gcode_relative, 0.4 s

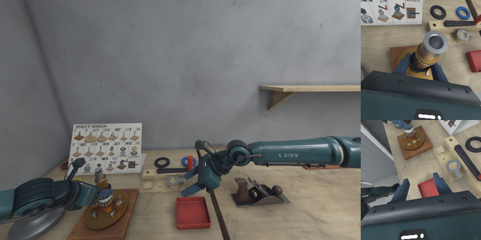R 419 -146 190, 32 64 -70, 89 -45 0, 62. L 537 150 133, 58 -40 -71, -57 -82 1, 51. Base. Head -18 19. Camera 118 -28 542, 90 -28 -33, -30 -95 0

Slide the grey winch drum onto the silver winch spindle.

T2 G91 G1 X0.0 Y0.0 Z0.0 A0.0 B0.0 C0.0 S62.0
